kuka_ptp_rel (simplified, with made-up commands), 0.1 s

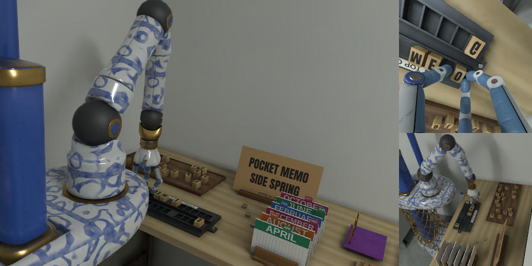R joints -4 36 10 133 -20 11 -56, 373 89 40, -1 4 -100, 3 100 4, 21, tips 0 -36 146, 8 5 146, -8 5 147. Torso joints 590. Base. Camera -536 -602 611, 84 46 -30, 51 -86 10

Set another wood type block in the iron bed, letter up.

PTP_REL {A1 0.51, A2 -1.50, A3 1.05, A4 -0.20, A5 1.01, A6 1.77, A7 0.41}
